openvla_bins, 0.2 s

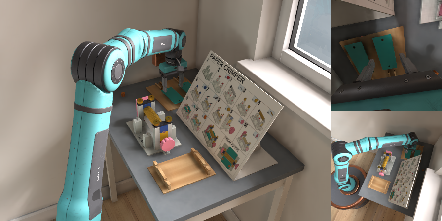R 31 -104 1541, 0 80 59, -86 30 -41, 69. Camera 903, 0 -80 -60

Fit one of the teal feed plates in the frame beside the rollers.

128 129 129 129 129 127 161
